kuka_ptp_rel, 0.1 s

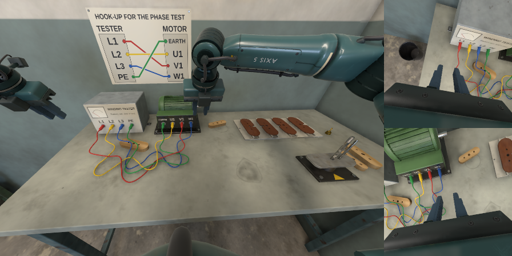R joints 117 24 -97 96 -88 84 -108, 513 -62 179, 41 0 -91, -1 -100 -1, 26. L joints 128 69 -112 93 -85 80 -159, 517 419 180, 42 -1 -91, -1 -100 0, 26. Torso joints 246. Base. Head -4 35. Camera 117 -6 391, 81 -6 -58, -7 -100 0

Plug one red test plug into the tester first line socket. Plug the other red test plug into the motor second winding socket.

R: PTP_REL {A1 0.31, A2 0.43, A3 0.26, A4 0.40, A5 0.26, A6 0.36, A7 -0.04}
L: PTP_REL {A1 0.35, A2 0.31, A3 0.22, A4 0.07, A5 0.04, A6 0.55, A7 -0.22}
